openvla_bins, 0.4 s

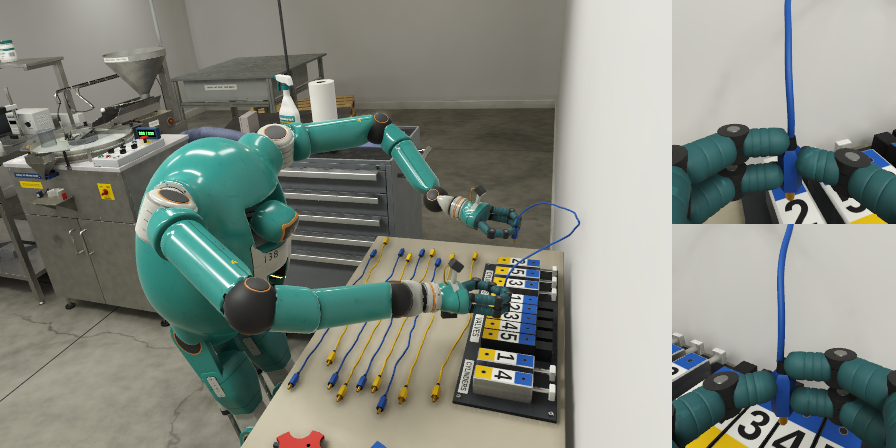R 346 143 1058, 99 -2 15, 15 33 -93, 5, tips 0 -12 130, 12 8 131, -12 10 131. L 453 15 1297, 76 35 -54, -64 44 -63, 4, tips 0 15 130, 12 -5 131, -12 -7 132. Base. Camera 737, -10 -90 -43

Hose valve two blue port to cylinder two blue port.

141 120 146 132 141 138 0 128 130 126 128 125 126 128 125 126 130 129 127 125 125 126 0 128 128 128 128 128 128 128 128 128 128 128 128
